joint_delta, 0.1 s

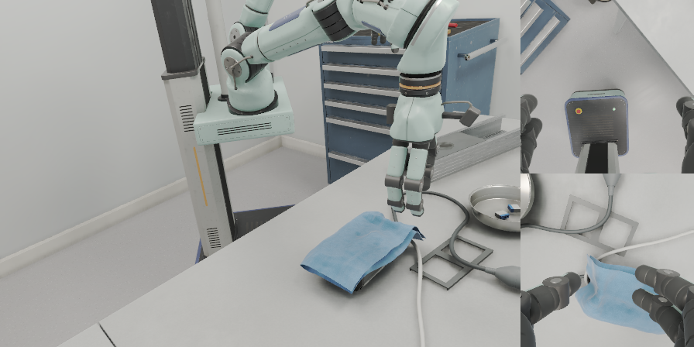R joints 40 57 -82 45 26 108 5, 344 -880 907, 1 1 -100, -60 -80 -2, 60, tips 0 -42 177, 15 41 178, -15 41 178. L joints -48 41 -12 83 -32 82 108, 522 -105 1027, 0 0 -100, 0 -100 0, 152, tips 0 92 177, 15 -91 178, -15 -91 178. Torso joints 455. Camera 109 -1501 1273, -4 90 -43, 99 -2 -13

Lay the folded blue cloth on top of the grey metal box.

R501502497489500497510499t500500500i500500500m500500500
